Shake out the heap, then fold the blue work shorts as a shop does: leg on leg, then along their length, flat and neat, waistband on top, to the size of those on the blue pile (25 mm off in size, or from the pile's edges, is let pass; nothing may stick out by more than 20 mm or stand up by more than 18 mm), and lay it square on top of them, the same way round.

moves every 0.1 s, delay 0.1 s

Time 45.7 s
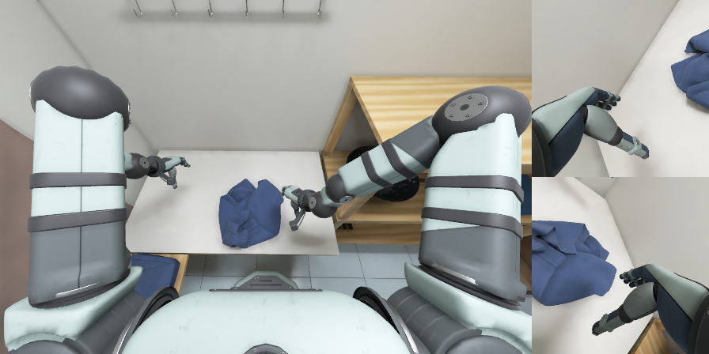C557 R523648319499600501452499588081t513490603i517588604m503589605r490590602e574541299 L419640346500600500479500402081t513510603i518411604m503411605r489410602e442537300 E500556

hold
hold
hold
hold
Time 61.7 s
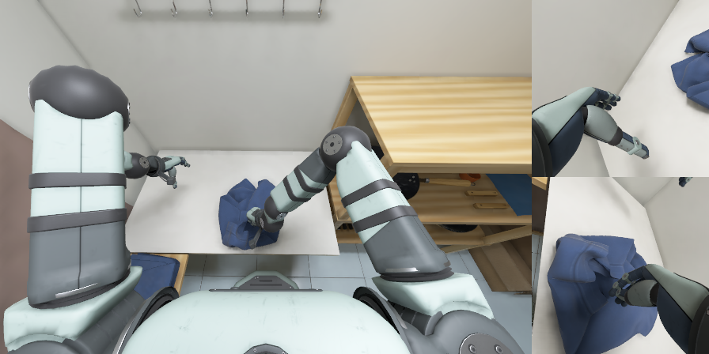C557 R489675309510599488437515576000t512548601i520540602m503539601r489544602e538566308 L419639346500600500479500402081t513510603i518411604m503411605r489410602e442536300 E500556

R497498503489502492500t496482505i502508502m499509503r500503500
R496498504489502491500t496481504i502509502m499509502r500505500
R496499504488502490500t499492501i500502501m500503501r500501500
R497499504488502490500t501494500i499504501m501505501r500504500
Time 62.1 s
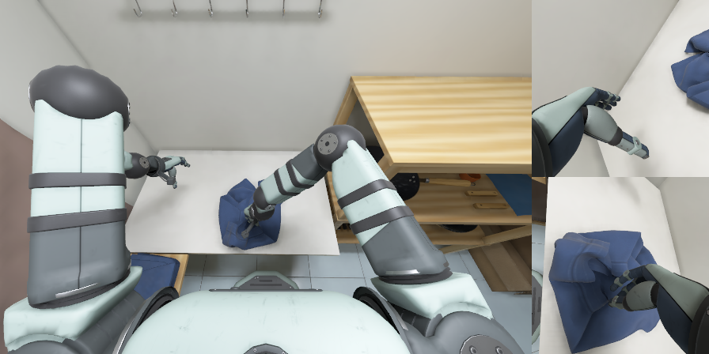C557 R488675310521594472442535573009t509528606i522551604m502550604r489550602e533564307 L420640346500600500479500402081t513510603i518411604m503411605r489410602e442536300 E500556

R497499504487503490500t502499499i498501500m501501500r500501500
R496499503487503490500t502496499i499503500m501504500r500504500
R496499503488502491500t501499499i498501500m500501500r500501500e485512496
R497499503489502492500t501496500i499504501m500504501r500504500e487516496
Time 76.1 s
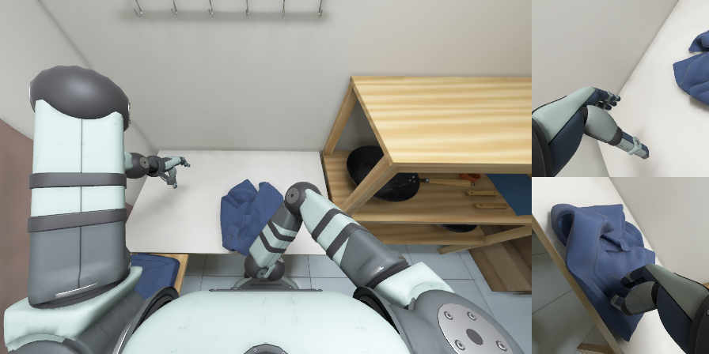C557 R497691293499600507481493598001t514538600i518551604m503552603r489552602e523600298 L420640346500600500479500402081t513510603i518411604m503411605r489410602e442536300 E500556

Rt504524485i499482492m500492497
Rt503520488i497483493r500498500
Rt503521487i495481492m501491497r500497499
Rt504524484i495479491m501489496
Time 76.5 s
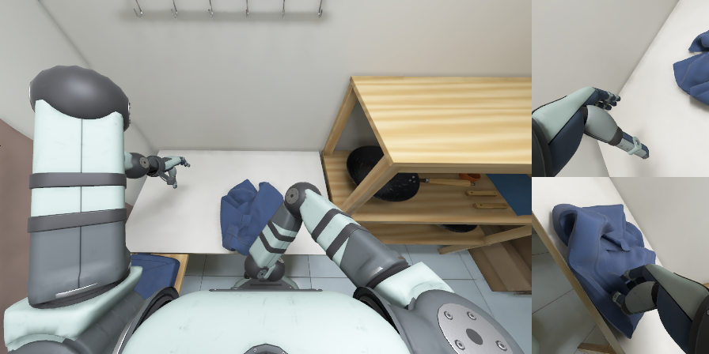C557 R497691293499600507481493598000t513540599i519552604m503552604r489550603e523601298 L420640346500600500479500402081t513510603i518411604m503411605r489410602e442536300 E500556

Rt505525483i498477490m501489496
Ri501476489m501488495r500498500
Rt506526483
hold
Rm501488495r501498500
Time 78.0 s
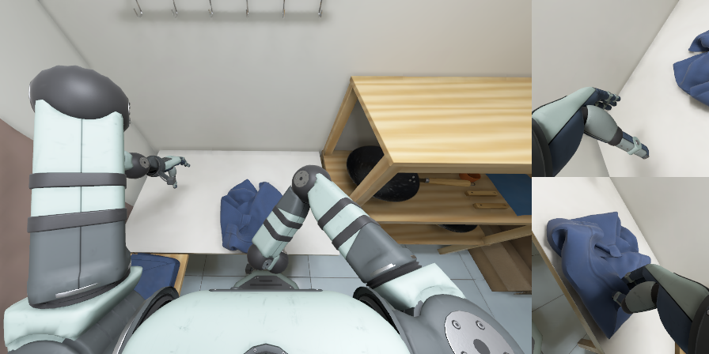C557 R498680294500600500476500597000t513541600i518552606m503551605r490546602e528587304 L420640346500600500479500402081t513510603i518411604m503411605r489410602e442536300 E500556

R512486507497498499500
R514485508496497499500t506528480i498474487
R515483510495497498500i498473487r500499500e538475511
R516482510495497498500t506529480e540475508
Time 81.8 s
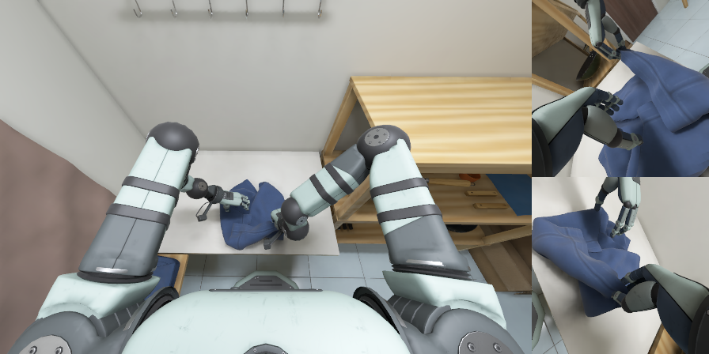C557 R510665303504599486467515593000t513541601i518553606m501549605r490543602e557567309 L473671323507600500401507492058t513495605i517423606m504426605r490426602e457566309 E500556

L515508493500510499500t500483499i500504501m500506500
L509504495500506500500t500501500i500500499m500501500e501503500
Lt500505500i500501499m500499500
Li500501499
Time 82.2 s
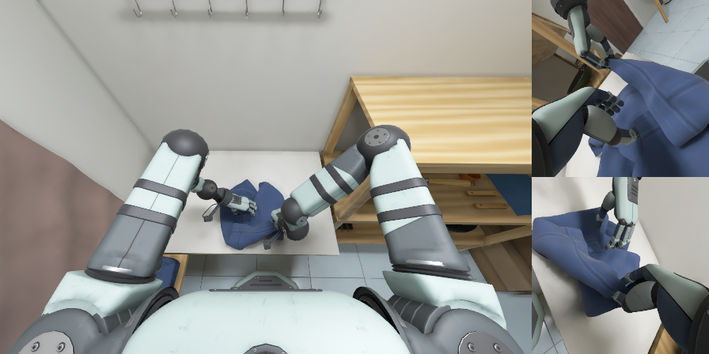C557 R510665303504599486467515593000t513541601i518553606m501549605r490543602e557566309 L478674320508600499400508504049t513489605i517425606m504429605r490426602e458568309 E500556

Li500502500
hold
hold
L500500500
L499500500
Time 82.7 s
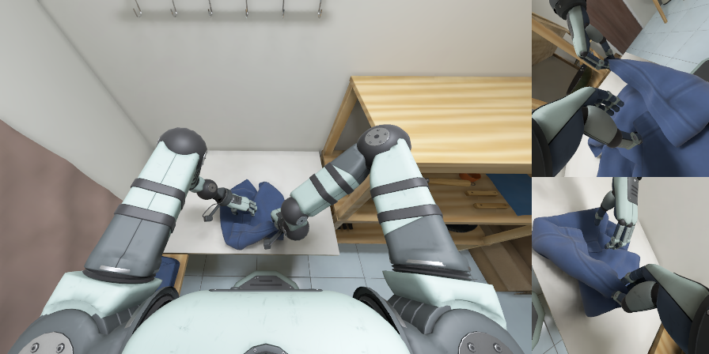C557 R510665303504599486467515593000t513541601i518553606m501549605r490543602e557566309 L478673320508600499400508504055t513494605i518427605m504427605r490426602e458568309 E500556

hold
hold
hold
L501503499
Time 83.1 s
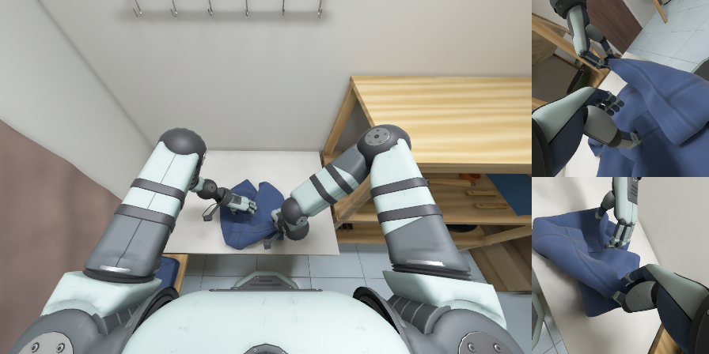C557 R510665303504599486467515593000t513541601i518553606m501549605r490543602e557566309 L477674321508600499400508504055t513494605i517427605m504427605r490426602e458568309 E500556

L501507499
L501511499501500499500
L502513499
L502515499
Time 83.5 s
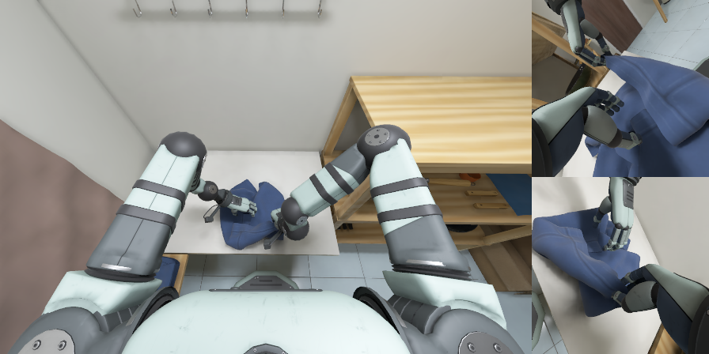C557 R510665303504599486467515593000t513541601i518553606m501549605r490543602e557566309 L478678321509600500400509504055t513494605i517427605m504427605r490426602e457572310 E500556

L502515499
L502516499500500499500
L502516499
L502515499
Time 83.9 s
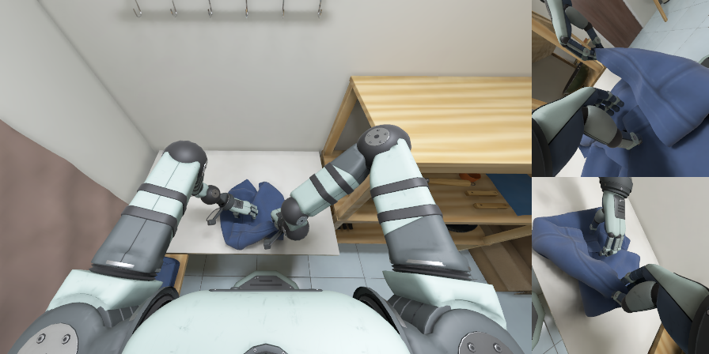C557 R510665303504599486467515593000t513541601i518553606m501549605r490543602e557566309 L478685321510600500401510504055t513494605i517427605m504427605r490426602e455579310 E500556

L502513499
L502512499
L501509499500500499500
L501505499
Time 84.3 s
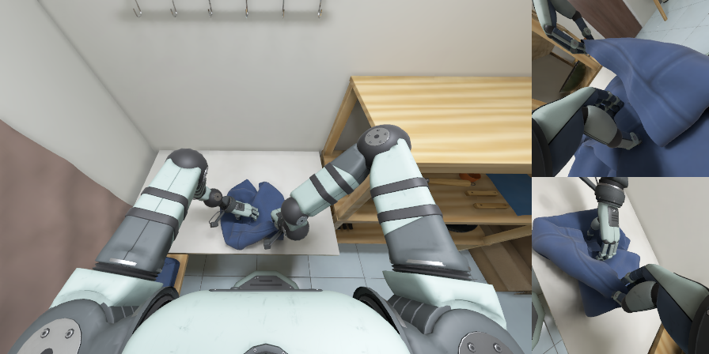C557 R510665303504599486467515593000t513541601i518553606m501549605r490543602e557566309 L479690321510599500401510504055t513494605i517427605m504427605r490426602e454584309 E500556

hold
L500500499
hold
hold
Lt500499500
hold
Lt500499499
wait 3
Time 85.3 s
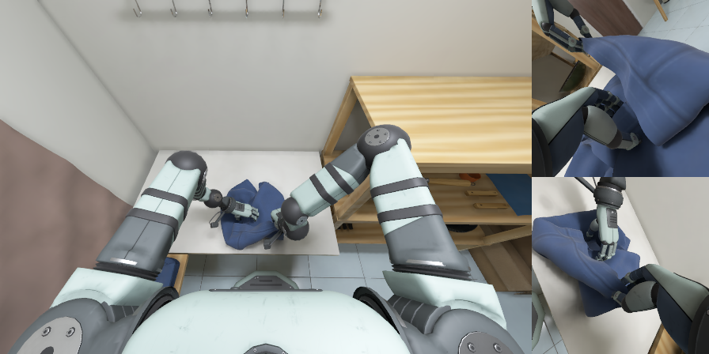C557 R510665303504599486467515593000t513541601i518553606m501549605r490543602e557566309 L479690321510599500401510504054t513494604i517427605m504427605r490426602e454584309 E500556

L500499499500500495500
L499498499500500491500t500497501i500502500m500502500r500502500
L498498499500500493500t500494501m500501500r500505500
L497499499500500497500t501484499i500508500m500504500r500506500
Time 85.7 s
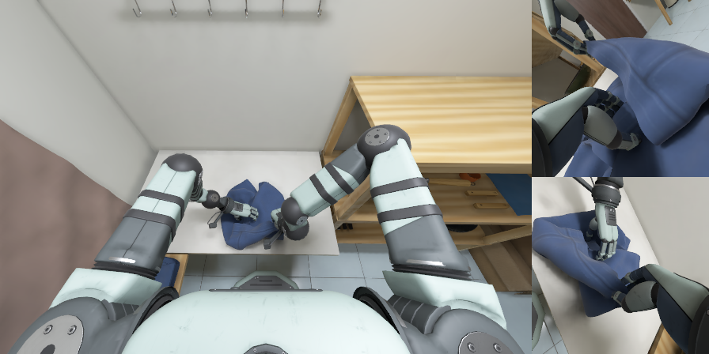C557 R510665303504599486467515593000t513541601i518553606m501549605r490543602e557566309 L479690321518598499402518504053t513493604i517428605m504428605r490427602e451586309 E500556

L498500499t502470494i500516499m500508499r500505500
L498501499t504459484i500525495m500514497r500505500
L498500500t503467486i500522494m500515497r500507500
L497500499t502484493i499513496m500511498r500508500
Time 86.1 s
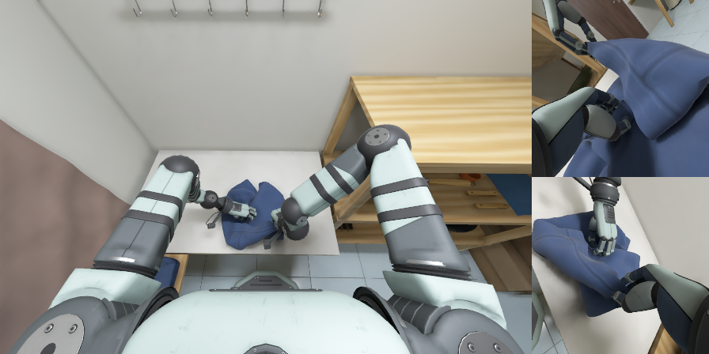C557 R510665303504599486467515593000t513541601i518553606m501549605r490543602e557566309 L478690321519598499402519504000t515457596i518447603m504441603r490435602e448588309 E500556

L496500499t500499500i499506498m500504500r500505500
L496500499t499513506i500500501m500499501
L497500499t498523508i500495501m500496502
L497501499t498521507i500496501m500499502r500504500
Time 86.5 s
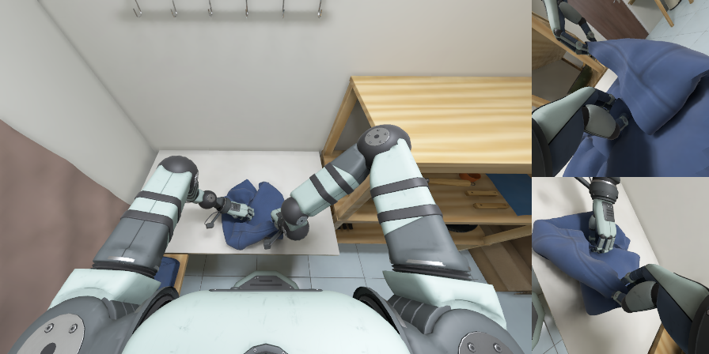C557 R510665303504599486467515593000t513541601i518553606m501549605r490543602e557566309 L476690321519598499402519504011t514467601i517445604m504443604r490439602e447588309 E500556

L497501499i500497501
L497500499t500502502m500500501r500502500
L497500499i500503500m500503500r500503500
L496501499t501486497i500507499m500504499r500506500
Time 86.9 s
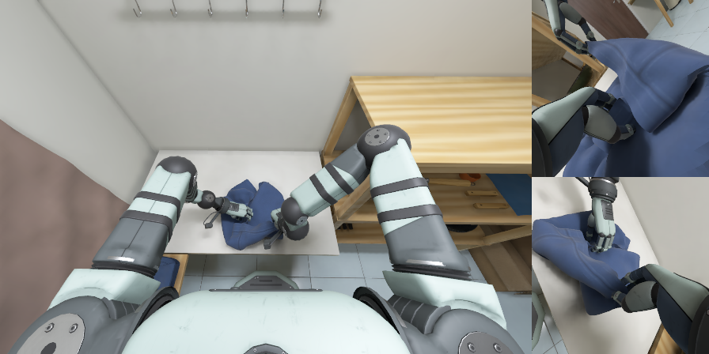C557 R510665303504599486467515593000t513541601i518553606m501549605r490543602e557566309 L475691321519598499402519504022t513477605i517442605m503442606r490442602e446588309 E500556

L496501499t503471488i500516495m500510497r500506500
L497501498t505462477i499523490m500514494r500505500
Lt504474483i499518492m500511496r500504500
Lt503482489i496515494m501507497r500503500
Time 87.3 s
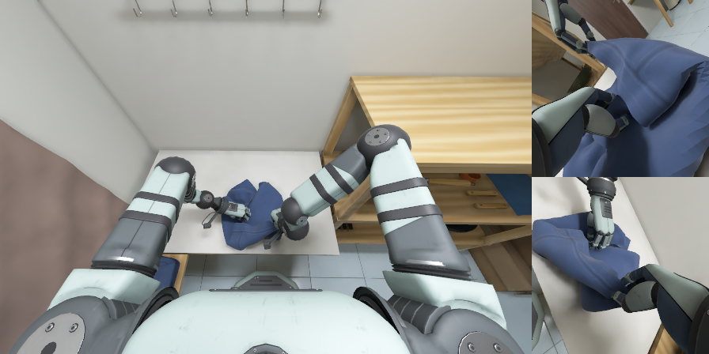C557 R510665303504599486467515593000t513541601i518553606m501549605r490543602e557566309 L474691321519598499402519504000t514458598i522450604m503452603r490449602e446589309 E500556

Lt503482489i495516493m501506498r500503500
Lt505479487i499521491m501508497
Lt505478485i498522490m501509496r500502500
Lt504477485i496522490m501510496r500502500
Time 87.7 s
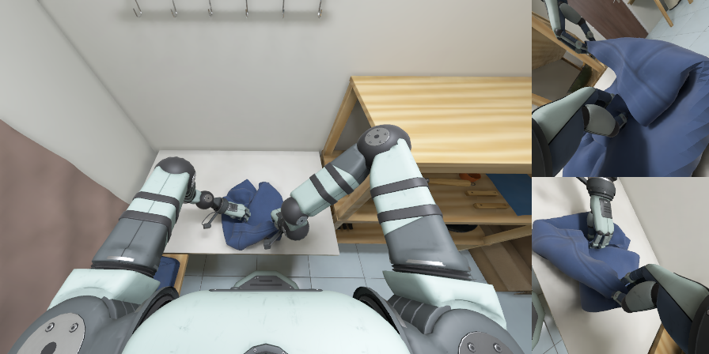C557 R510665303504599486467515593000t513541601i518553606m501549605r490543602e557566309 L474691321519598499402519504000t513456598i520449605m504451604r490452602e446589309 E500556

Lt504477484i496523489m501511496r500502500
Lr500502500
Lt505476483m500511495
Li497524488
L500497500
L499491499500498502500i497525488m501511495r500501500
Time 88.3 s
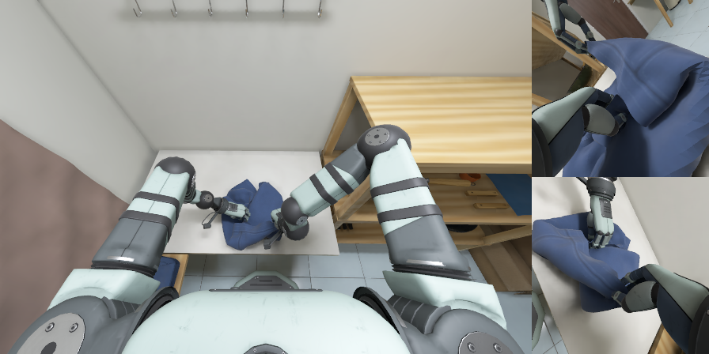C557 R510665303504599486467515593000t513541601i518553606m501549605r490543602e557566309 L474691321519598499402519504000t513456599i519448605m503452604r490455602e446589309 E500556

L498485499500496503500
L498480499501495505500
L497479499500495505500m500512494
L498480499500495505500
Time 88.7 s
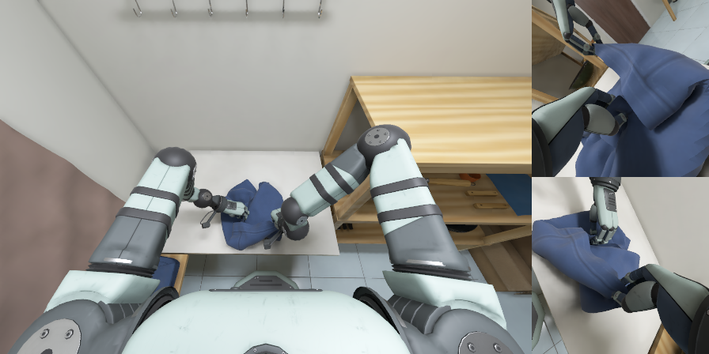C557 R510665303504599486467515593000t513541601i518553606m501549605r490543602e557566309 L473684321513599501401513498000t513456599i519449605m504452604r490456602e450579310 E500556

L497483499500495504500
L493486500500494503500
L489487500499492502500
L486486500499490502500
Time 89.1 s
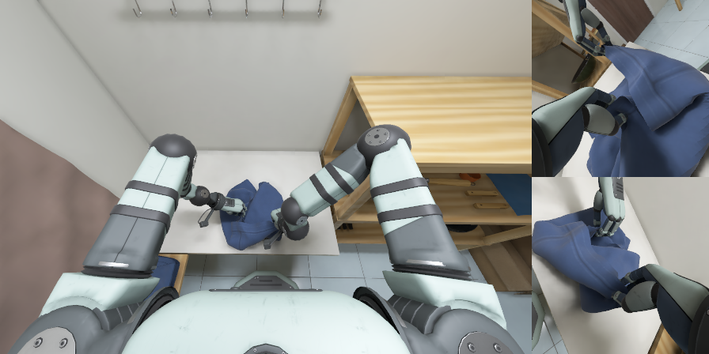C557 R510665303504599486467515593000t513541601i518553606m501549605r490543602e557566309 L470678321509600501401509489000t513456599i519449605m503453604r490456602e451571310 E500556

L485483500499488503500
L484482500499487503500i497525488
L483482501499487503500
L483483501499487503500t506475482r500501500
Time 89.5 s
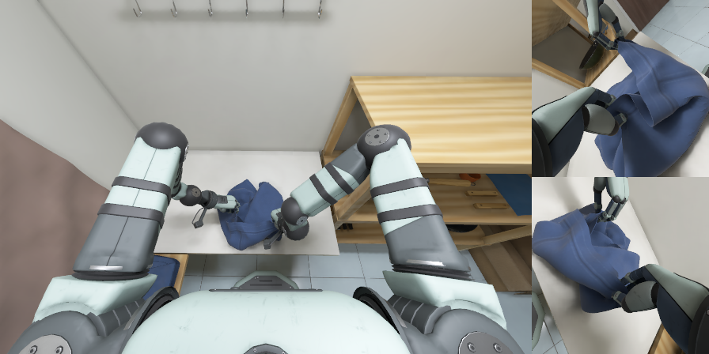C557 R510665303504599486467515593000t513541601i518553606m501549605r490543602e557566309 L463671322504600501404504471000t513456599i519449605m503453604r490456602e449563310 E500556

L485484501499488503500
L487486500499490503500
L490489500500492502500i497526487
L495494499500496501500
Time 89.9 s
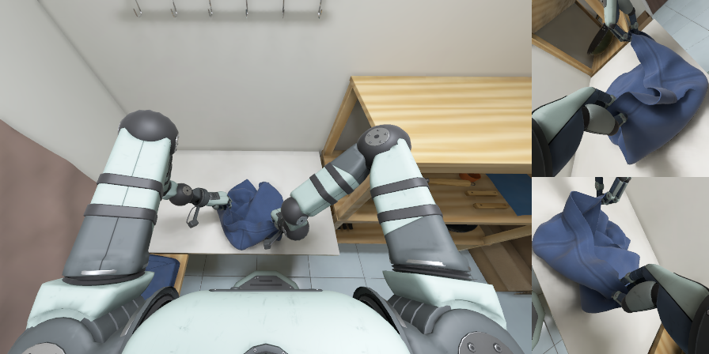C557 R510665303504599486467515593000t513541601i518553606m501549605r490543602e557566309 L457665322501600500410501457000t513456599i519449605m502453604r490456602e448556308 E500556

hold
hold
hold
hold
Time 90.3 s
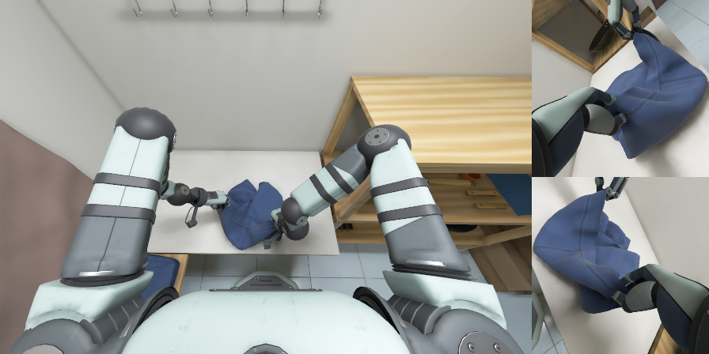C557 R510665303504599486467515593000t513541601i518553606m501549605r490543602e557566309 L456665322500600500410500456000t513456599i519449605m503453604r490456602e448556308 E500556

hold
L501499499
hold
L501499499
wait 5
Le491497499
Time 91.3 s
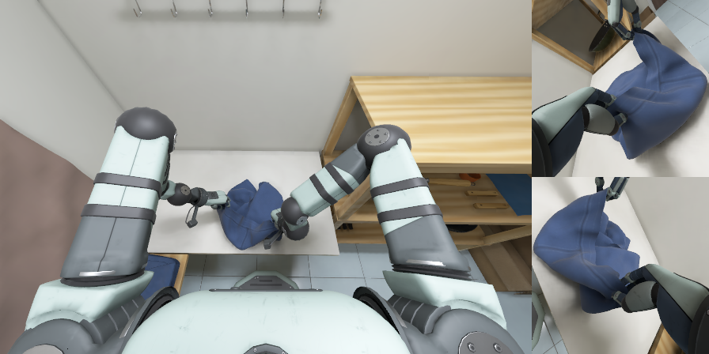C557 R510665303504599486467515593000t513541601i518553606m501549605r490543602e557566309 L457665322500600500410500456000t513456599i519449605m503453604r490456602e448556308 E500556

Le477491497
Le466488495
L501499498e462490493
Le460492491
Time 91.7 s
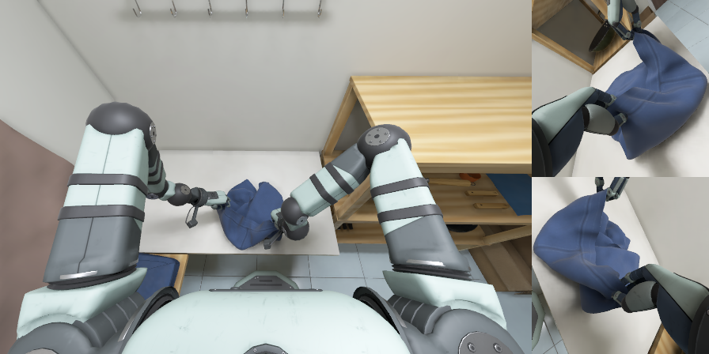C557 R510665303504599486467515593000t513541601i518553606m501549605r490543602e557566309 L457665322500600500410500456000t513456599i519449605m503453604r490457602e436552306 E500556

Le461496490
Le463499489
L501499499e464503488
Le465505487
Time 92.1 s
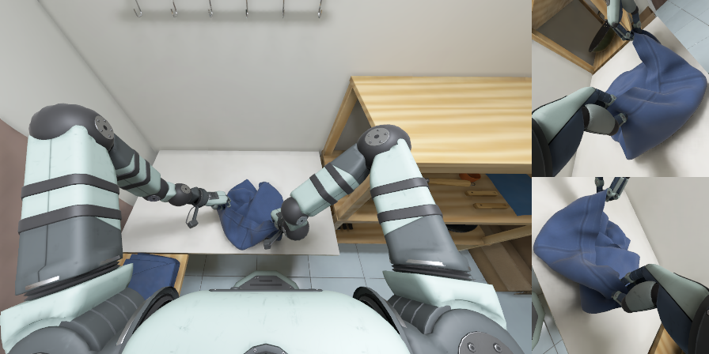C557 R510665303504599486467515593000t513541601i518553606m501549605r490543602e557566309 L457665322500600500410500456000t513456599i519449605m503453604r490457602e420551302 E500556

Le465508486
L501499499e466512485
Le469514485
L501498499501501500500e471516484
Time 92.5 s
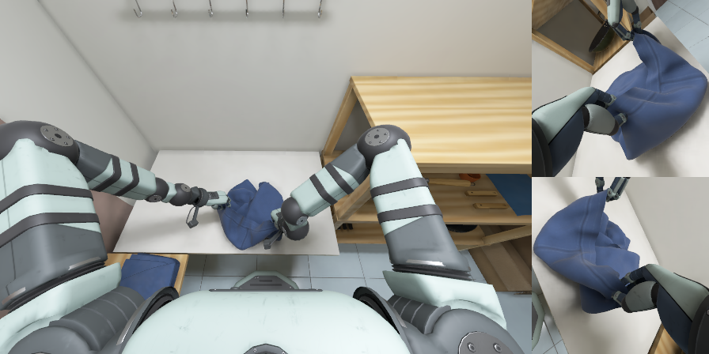C557 R510665303505599486467515593000t513541601i518553606m501549605r490543602e558566309 L457665322500600500411500455000t513456599i519449605m503453604r490457602e406555296 E500556

Le473519484
Le475521484
L501499499e479523485
L501499500e481523485
